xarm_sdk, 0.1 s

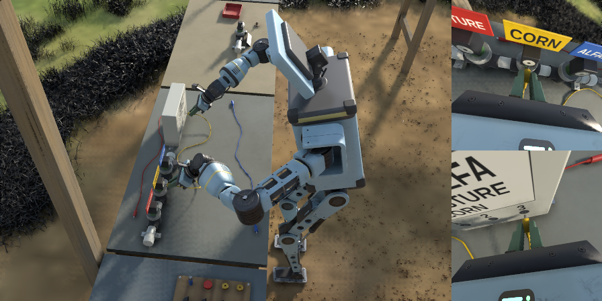R 606 -287 58, 62 2 -79, 1 -100 -2, 12. L 610 234 116, 68 -1 -73, -2 -100 0, 12. Base. Camera 287 1363 1540, 6 -69 -73, -99 -10 1
right.set_servo_cartesian([606.5, -286.7, 57.7, -178.4, -38.1, -0.5])
right.set_gripper_position(96)
left.set_servo_cartesian([610.2, 234.2, 115.8, 179.8, -43.0, -1.0])
left.set_gripper_position(96)
base.move(0.0, 0.0, 0.0)

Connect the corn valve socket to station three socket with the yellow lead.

right.set_servo_cartesian([612.6, -286.8, 57.9, -178.8, -38.6, -0.2])
right.set_gripper_position(1)
left.set_servo_cartesian([616.7, 233.7, 116.4, 179.8, -43.1, -1.0])
left.set_gripper_position(0)
